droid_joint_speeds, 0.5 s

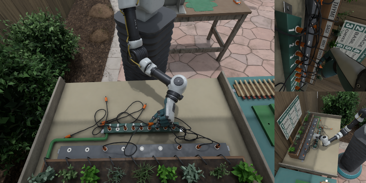R joints 15 15 74 -55 -77 12, 430 -519 123, -46 -78 -44, 86 -51 0, 3, tips 15 33 124, 16 57 126, 7 44 63, -9 41 57, -21 41 51. Torso joints 455. Base. Camera 553 -738 758, -39 41 -83, 76 64 -4

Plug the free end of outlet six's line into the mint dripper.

[-0.01, 0.04, 0.00, -0.14, 0.20, -0.17, 1.00, 0.004, 0.001, -0.001, 0.000, 0.000, 0.000, 0.000, 0.002, -0.001, -0.001, 0.005, -0.001, 0.000, 0.000, 0.000, 0.000, 0.000, 0.000, 0.000]
